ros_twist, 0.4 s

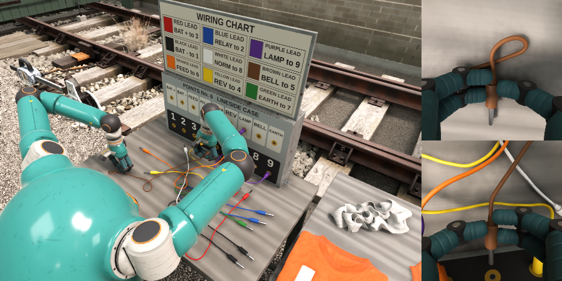R 574 36 899, -1 13 -99, -1 99 13, 5, tips 0 -12 127, 12 8 130, -12 11 131. L 336 287 850, -1 -1 -100, -5 100 -1, 4, tips 0 12 128, 12 -7 129, -12 -11 131. Base. Camera -130 -554 1705, 62 49 -62, 63 -78 1

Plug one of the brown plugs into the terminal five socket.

right_twist: {linear: {x: 0.015, y: -0.008, z: -0.006}, angular: {x: 0.00, y: 0.00, z: 0.00}}
right_gripper: {position: 0.000}
right_thumb: {thumb_x: 0.000, thumb_y: 0.000, thumb_z: 0.000}
right_index: {index_x: 0.000, index_y: 0.000, index_z: 0.000}
right_middle: {middle_x: 0.000, middle_y: 0.000, middle_z: 0.000}
left_twist: {linear: {x: 0.000, y: 0.000, z: 0.000}, angular: {x: 0.00, y: 0.00, z: 0.00}}
left_gripper: {position: 0.000}
left_thumb: {thumb_x: 0.000, thumb_y: 0.000, thumb_z: 0.000}
left_index: {index_x: 0.000, index_y: 0.000, index_z: 0.000}
left_middle: {middle_x: 0.000, middle_y: 0.000, middle_z: 0.000}
cmd_vel: {linear: {x: 0.000, y: 0.000}, angular: {z: 0.000}}
